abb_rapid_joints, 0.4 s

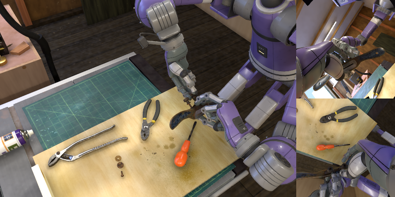R joints 125 21 -74 86 -67 80 -16, 507 104 1065, -1 93 -36, -21 -35 -91, 21, tips 15 29 124, 24 65 126, 6 65 125, -10 40 66. L joints 69 24 9 87 116 -94 -72, 522 164 1052, 26 -84 -49, 25 54 -80, 24, tips 15 -29 124, 24 -66 125, 6 -71 125, -10 -43 55. Torso joints 359. Camera 892 459 1618, -37 -55 -75, -84 55 1
T_ROB_R: MoveAbsJ [124.8,21.2,-74.3,86.2,-67.2,80.4,-15.7], vmax, fine, tool0;
T_ROB_R: g_MoveTo 21.4;
T_ROB_R: Set_thumb [14.6,28.5,124.4];
T_ROB_R: Set_index [23.9,65.1,125.6];
T_ROB_R: Set_middle [5.8,64.8,125.1];
T_ROB_R: Set_ring [-9.9,40.4,65.9];
T_ROB_L: MoveAbsJ [69.1,24.1,9.0,86.5,116.3,-94.0,-72.4], vmax, fine, tool0;
T_ROB_L: g_MoveTo 24.0;
T_ROB_L: Set_thumb [15.2,-29.4,123.7];
T_ROB_L: Set_index [24.1,-66.0,124.8];
T_ROB_L: Set_middle [6.3,-70.6,124.9];
T_ROB_L: Set_ring [-10.0,-43.0,55.3];
Set_torso [359.0];

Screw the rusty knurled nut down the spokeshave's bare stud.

T_ROB_R: MoveAbsJ [125.7,30.9,-79.4,111.3,-101.1,60.7,-31.4], vmax, fine, tool0;
T_ROB_R: g_MoveTo 21.5;
T_ROB_R: Set_thumb [14.6,28.4,124.4];
T_ROB_R: Set_index [23.6,65.5,125.7];
T_ROB_R: Set_middle [5.8,64.7,125.2];
T_ROB_R: Set_ring [-9.9,40.4,65.5];
T_ROB_L: MoveAbsJ [69.4,24.2,9.0,86.7,116.4,-93.9,-71.9], vmax, fine, tool0;
T_ROB_L: g_MoveTo 9.0;
T_ROB_L: Set_thumb [16.5,-52.2,115.8];
T_ROB_L: Set_index [22.2,-58.1,122.7];
T_ROB_L: Set_middle [6.0,-54.3,117.6];
T_ROB_L: Set_ring [-9.9,-42.2,55.8];
Set_torso [356.6];
